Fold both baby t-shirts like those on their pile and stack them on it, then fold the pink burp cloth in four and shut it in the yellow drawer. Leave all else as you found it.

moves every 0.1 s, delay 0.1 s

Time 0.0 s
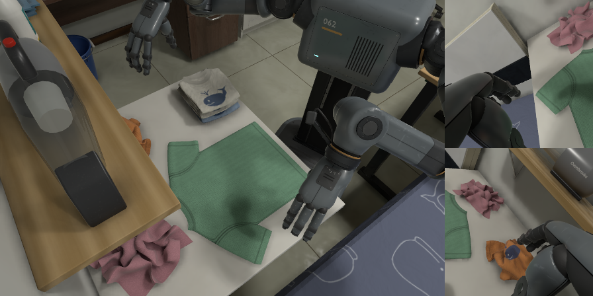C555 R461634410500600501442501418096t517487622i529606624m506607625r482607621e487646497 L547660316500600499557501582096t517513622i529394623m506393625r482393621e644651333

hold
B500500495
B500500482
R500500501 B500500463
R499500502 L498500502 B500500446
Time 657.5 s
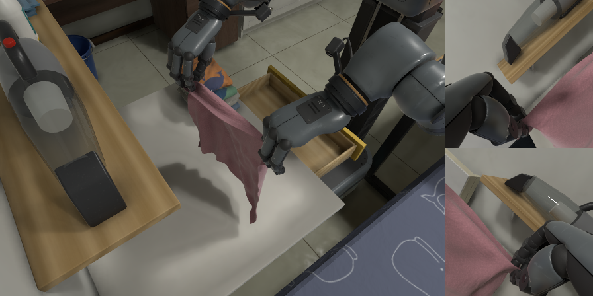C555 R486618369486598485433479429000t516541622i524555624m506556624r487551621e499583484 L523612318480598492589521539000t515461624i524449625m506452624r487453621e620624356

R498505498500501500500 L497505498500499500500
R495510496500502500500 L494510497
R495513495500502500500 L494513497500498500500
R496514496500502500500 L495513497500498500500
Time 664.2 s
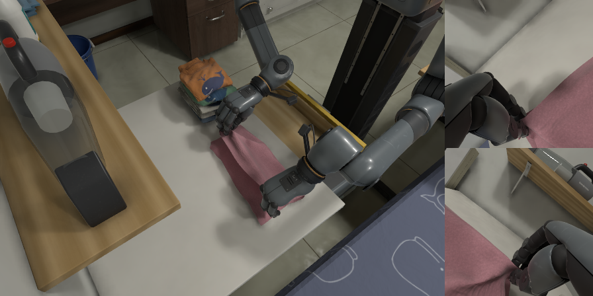C555 R505679385456584469431446452000t516541622i524555624m506556624r487551621e518620492 L531680327496600499590504543000t515461624i524449625m506452625r487453621e633640381

R499506501498502503500 L494508496501500499500e494496491
R500507500498502503500 L496508497501500498500
R499508500498502503500 L496507497
R500507500498501502500 L497506498500500499500
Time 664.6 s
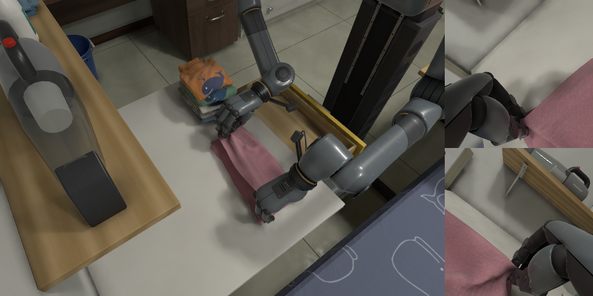C555 R505682385450580468433440456000t516541622i524555624m506556624r487551621e521622490 L529683326499600500590501543000t515461624i524449625m506452625r487453621e630638377

R500504500499501501500
R500501501
hold
L500500500
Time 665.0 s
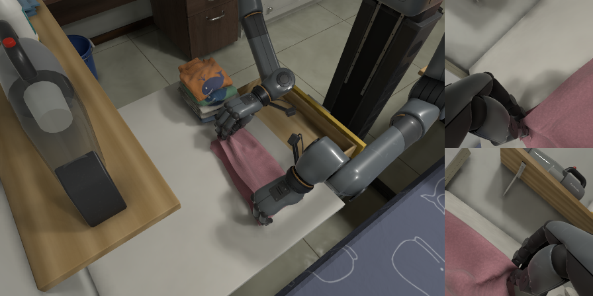C555 R504684385448579467433438458000t516541622i524555624m506556624r487551621e522624489 L528685325500600500590500543000t515461624i524449625m506452625r487453621e629638377

hold
R499500499
R496500497501500500500 L500501500
R494500496501500499500 L499502499
R494501496501500498500 L499503499
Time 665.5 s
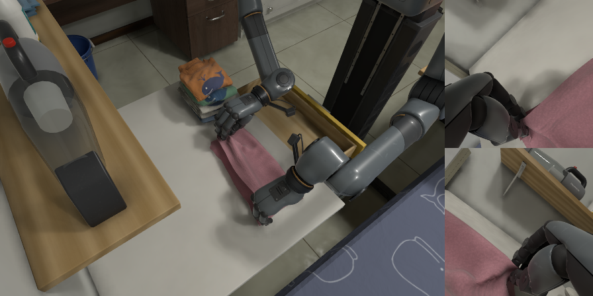C555 R504684384448579468433439458000t516541622i524555624m506556624r487551621e522624488 L528685325500600500590501543000t515461624i524449625m506452625r487453621e628638377

R495502498501500497500e496496497 L499504499
R497504499502500497500 L499504499
R499505500 L499503499
R500506500501500498500 L500503500
